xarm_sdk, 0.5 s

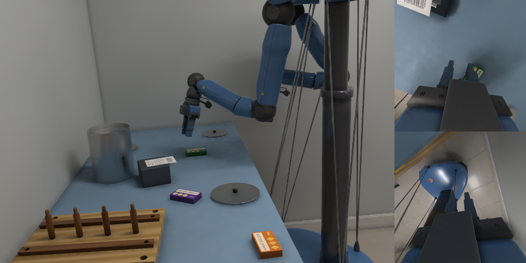R 193 -210 97, 0 0 -100, 5 -100 0, 21. L 486 180 133, 20 19 -96, 69 -73 0, 32. Base. Camera -123 1657 574, 34 -90 -27, -94 -33 -8
right.set_servo_cartesian([193.1, -210.2, 97.2, -179.9, -0.1, 3.0])
right.set_gripper_position(188)
left.set_servo_cartesian([485.8, 179.7, 132.5, 179.9, -16.1, 43.4])
left.set_gripper_position(289)
base.move(0.0, 0.0, 0.0)

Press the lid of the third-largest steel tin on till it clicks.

right.set_servo_cartesian([193.1, -210.3, 97.1, -179.9, -0.1, 3.0])
left.set_servo_cartesian([416.4, 112.6, 86.1, 180.0, -13.4, 45.2])
